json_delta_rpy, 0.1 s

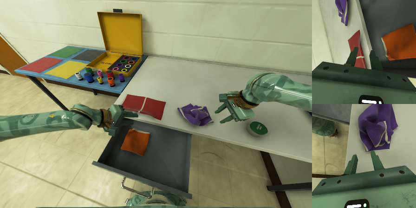R 452 -302 896, 16 13 -98, 97 18 18, 40. L 447 109 880, 40 -64 -66, -36 55 -76, 36. Base. Head 0 49. Camera 174 0 1299, 66 0 -75, 0 -100 0

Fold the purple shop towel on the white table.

{"right": {"position": {"x": 0.6, "y": 0.5, "z": -1.5}, "rotation": {"roll": -0.5, "pitch": -0.6, "yaw": 1.5}}, "left": {"position": {"x": 7.4, "y": -17.7, "z": 0.8}, "rotation": {"roll": 2.0, "pitch": 0.8, "yaw": -1.1}}}
